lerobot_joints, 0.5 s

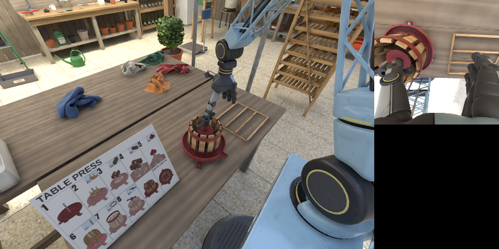R joints 35 23 8 121 -6 36 70, 537 -262 214, 0 0 -100, -6 -100 0, 152, tips 0 -94 175, 30 91 178, 0 90 179, -30 90 179. Torso joints 554. Camera 219 372 744, 46 -55 -70, -76 -65 2
{"j1.pos": 35.0, "j2.pos": 23.1, "j3.pos": 7.6, "j4.pos": 120.7, "j5.pos": -5.6, "j6.pos": 36.4, "j7.pos": 69.7, "grip.pos": 100, "thumb_x.pos": 0.0, "thumb_y.pos": -94.3, "thumb_z.pos": 175.3, "index_x.pos": 30.3, "index_y.pos": 90.5, "index_z.pos": 177.9, "middle_x.pos": 0.0, "middle_y.pos": 90.1, "middle_z.pos": 178.6, "ring_x.pos": -30.3, "ring_y.pos": 90.0, "ring_z.pos": 178.6, "t1.pos": 553.6}

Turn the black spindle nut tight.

{"j1.pos": 32.9, "j2.pos": 17.5, "j3.pos": 7.1, "j4.pos": 130.5, "j5.pos": -5.0, "j6.pos": 32.0, "j7.pos": 71.4, "grip.pos": 100, "thumb_x.pos": 0.0, "thumb_y.pos": -92.3, "thumb_z.pos": 175.5, "index_x.pos": 30.3, "index_y.pos": 90.6, "index_z.pos": 178.3, "middle_x.pos": 0.0, "middle_y.pos": 90.4, "middle_z.pos": 178.5, "ring_x.pos": -30.3, "ring_y.pos": 90.3, "ring_z.pos": 178.5, "t1.pos": 553.5}
